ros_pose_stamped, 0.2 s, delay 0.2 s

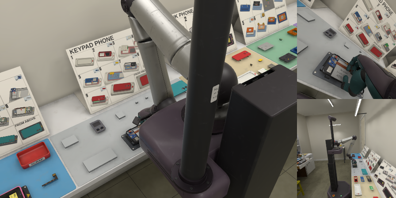R 374 0 24, -3 0 -100, 100 -3 -3, 7, tips 18 31 106, 18 63 108, 6 43 74, -10 41 66, -21 39 59. Base. Camera -321 424 904, 64 -40 -66, -55 -84 -2
pose: {position: {x: 0.3740, y: -0.0002, z: 0.0244}, orientation: {x: -0.716, y: -0.698, z: 0.010, w: 0.011}}
gripper: {position: 0.0069}
thumb: {thumb_x: 0.0175, thumb_y: 0.0311, thumb_z: 0.1063}
index: {index_x: 0.0178, index_y: 0.0629, index_z: 0.1079}
middle: {middle_x: 0.0063, middle_y: 0.0432, middle_z: 0.0745}
ring: {ring_x: -0.0100, ring_y: 0.0407, ring_z: 0.0660}
little: {little_x: -0.0213, little_y: 0.0389, little_z: 0.0595}
base: {forward: 0.0000, left: 0.0000, turn_left: 0.000}

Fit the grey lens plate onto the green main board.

pose: {position: {x: 0.3777, y: 0.0046, z: 0.0454}, orientation: {x: -0.743, y: -0.669, z: 0.011, w: 0.012}}
gripper: {position: 0.0087}
thumb: {thumb_x: 0.0175, thumb_y: 0.0292, thumb_z: 0.1063}
index: {index_x: 0.0178, index_y: 0.0655, index_z: 0.1081}
middle: {middle_x: 0.0062, middle_y: 0.0432, middle_z: 0.0746}
ring: {ring_x: -0.0101, ring_y: 0.0407, ring_z: 0.0654}
little: {little_x: -0.0210, little_y: 0.0390, little_z: 0.0595}
base: {forward: -0.0001, left: 0.0000, turn_left: 0.000}
